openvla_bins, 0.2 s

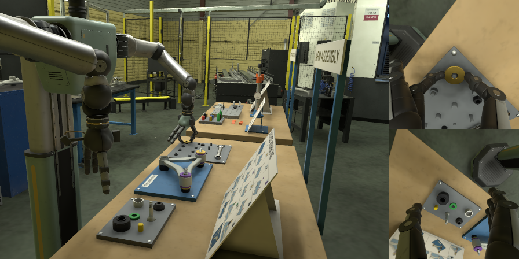R -265 134 873, -4 97 25, -47 -24 85, 126, tips 0 -75 145, 23 74 147, 0 74 147, -23 74 147. L -45 62 1734, -4 97 25, 89 -8 45, 36, tips 0 29 144, 23 -97 134, 0 -25 145, -23 -97 134. Base. Camera 499, 3 -97 -24

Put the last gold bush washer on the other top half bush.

128 128 128 128 128 128 255 128 128 128 128 128 128 128 128 128 128 128 128 128 128 128 128 128 128 43 128 128 128 128 132 131 128 128 128 128 132 131 128 128 128
